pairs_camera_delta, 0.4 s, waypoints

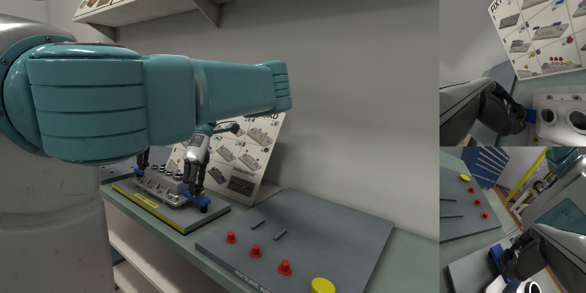R -61 106 663, -4 97 25, -32 23 -92, 20, tips 15 23 125, 15 72 126, 6 44 74. L -249 54 827, -4 97 26, 2 26 -97, 21, tips 15 -22 124, 15 -72 125, 7 -43 74. Base. Camera 355, 4 -97 -25

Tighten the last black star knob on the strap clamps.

R: position x=+0 y=+0 z=+0 rotation rx=-0.2 ry=+3.4 rz=+0.9 grip=-16 thumb thumb_x=+1 thumb_y=+9 thumb_z=-2 index index_x=+1 index_y=-10 index_z=-2 middle middle_x=+0 middle_y=+0 middle_z=-5 | L: position x=+0 y=+0 z=+0 rotation rx=-0.1 ry=+2.9 rz=+0.8 grip=-17 thumb thumb_x=+1 thumb_y=-13 thumb_z=-2 index index_x=+2 index_y=+14 index_z=-3 middle middle_x=+0 middle_y=+0 middle_z=-5 | base forward=+0 left=+0 turn_left=+0.0
